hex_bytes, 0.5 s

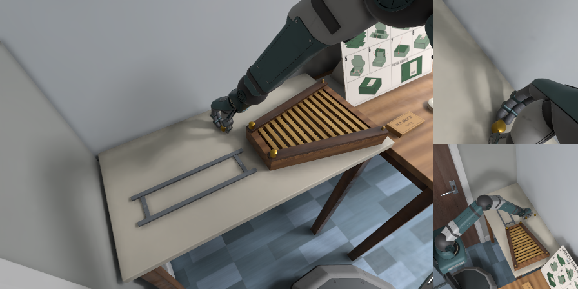R -28 578 544, 0 100 0, -62 0 79, 25, tips 15 27 125, 24 67 126, 6 67 125. Base. Camera 594, -7 78 63, 100 9 0

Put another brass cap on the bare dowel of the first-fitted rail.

800800800800800800E2D7FA85F7FD8017918028007A17FB800800800
